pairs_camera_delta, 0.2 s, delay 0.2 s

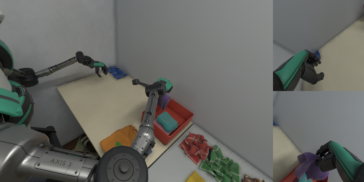R 132 4 727, 12 50 86, 45 -80 39, 6, tips 11 39 122, 22 61 125, 4 61 125, -13 57 123, -28 57 109. L -264 -128 1023, 5 69 72, -75 50 -43, 31, tips 15 -24 124, 21 -70 125, 4 -70 125, -12 -71 122, -28 -72 109. Base. Camera 707, 8 -77 -63

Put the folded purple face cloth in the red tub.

R: position x=+62 y=+8 z=-1 rotation rx=+3.7 ry=+9.9 rz=+4.3 grip=-6 thumb thumb_x=+5 thumb_y=+14 thumb_z=-6 index index_x=-1 index_y=-10 index_z=-3 middle middle_x=+0 middle_y=-6 middle_z=-3 ring ring_x=+0 ring_y=-2 ring_z=-1 little little_x=+0 little_y=+0 little_z=+0 | L: position x=+0 y=+0 z=+0 grip=+1 thumb thumb_x=+0 thumb_y=+0 thumb_z=+0 index index_x=+0 index_y=+1 index_z=+0 middle middle_x=+0 middle_y=+1 middle_z=+0 little little_x=+0 little_y=+1 little_z=+0 | base forward=+0 left=+0 turn_left=+0.0
